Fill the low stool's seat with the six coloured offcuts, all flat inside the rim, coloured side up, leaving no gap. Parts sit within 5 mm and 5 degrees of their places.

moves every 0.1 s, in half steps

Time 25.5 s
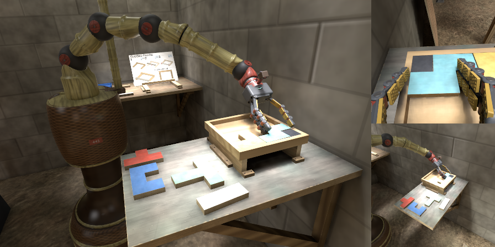C523 R575581408525556421405500470092e464496485

hold
hold
R496482502
R496458502
R496450502
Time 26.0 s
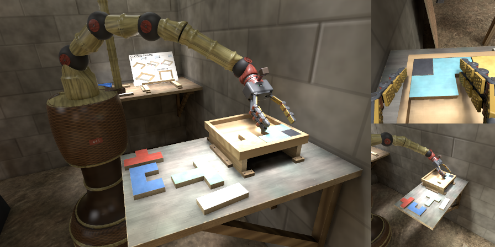C523 R575577408525556421405499470098e464494485

R494466500
hold
R497498500
hold
hold
hold
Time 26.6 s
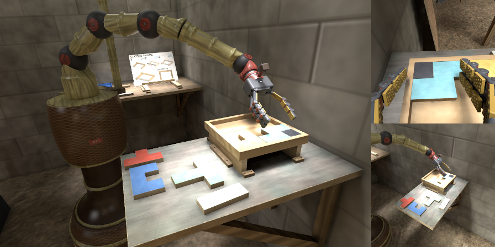C523 R574575408525556421405499470098e463492485

R496492502
hold
hold
hold
R468486491500512500460
